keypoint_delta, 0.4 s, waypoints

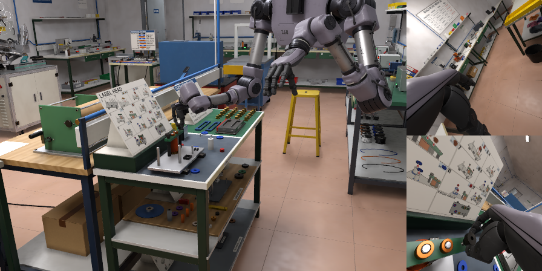R -121 476 1706, 5 97 23, -51 -18 84, 12, tips 14 28 124, 22 65 125, 5 45 62, -12 43 56, -28 40 51. L 241 228 1165, -1 98 -21, 84 12 52, 96, tips 15 12 123, 26 -105 124, 5 -106 125, -16 -106 122, -40 -102 103. Base. Camera 1424, -1 30 95, 100 2 0

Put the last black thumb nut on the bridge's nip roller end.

R500506500494498510506502490t503515496i499487496m500500500r500500500l500499501 L500500500 B500500500
